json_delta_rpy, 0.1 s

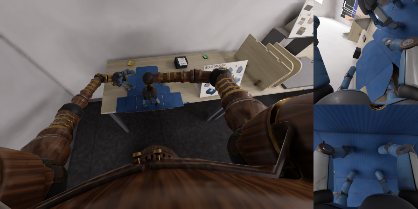R 591 -28 21, 1 0 -100, 71 70 1, 99, tips 0 -60 178, 60 1 178, 0 60 179, -60 0 179. L 775 96 111, -6 -99 -14, -93 11 -34, 112, tips 0 72 179, 140 0 161, 0 -59 179, -97 8 180. Base. Camera 102 -9 811, 49 -7 -87, -15 -99 0

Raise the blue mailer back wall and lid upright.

{"left": {"position": {"x": 0.4, "y": 0.4, "z": -0.1}, "rotation": {"roll": -0.3, "pitch": 0.0, "yaw": 0.0}, "grip": 0.58, "ring": {"ring_x": -3.5, "ring_y": -3.0, "ring_z": -1.0}}}
